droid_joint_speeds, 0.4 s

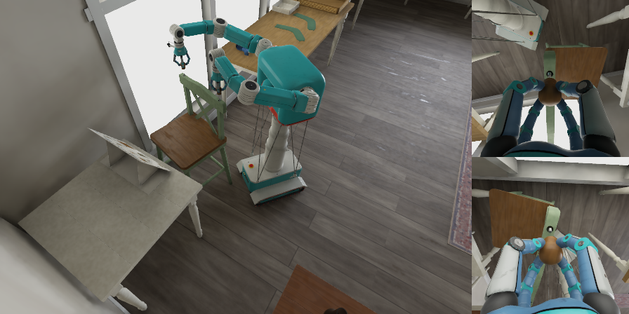R joints 94 67 -76 65 101 -100 -155, 551 -421 335, -1 -1 -100, -99 11 1, 28, tips 0 -20 122, 21 0 122, 0 22 122, -21 0 122. L joints 107 10 -64 67 -81 100 150, 410 -96 335, 0 0 -100, 37 93 -1, 27, tips 0 20 122, 21 0 122, 0 -21 122, -20 0 122. Torso joints 405. Base. Camera 764 1134 1302, -22 -58 -78, -94 35 1

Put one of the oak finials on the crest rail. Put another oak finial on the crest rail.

[-0.15, 0.02, 0.01, 0.09, -0.04, 0.16, 0.02, 0.89, 0.000, 0.000, 0.002, 0.000, 0.000, 0.000, 0.000, 0.000, 0.000, 0.000, 0.000, 0.000, -0.10, -0.02, -0.07, 0.06, -0.06, -0.10, 0.03, 0.90, 0.000, 0.000, 0.000, 0.000, 0.000, 0.000, 0.000, 0.000, 0.000, 0.000, 0.000, 0.000, 0.000, 0.000, 0.000, 0.000]
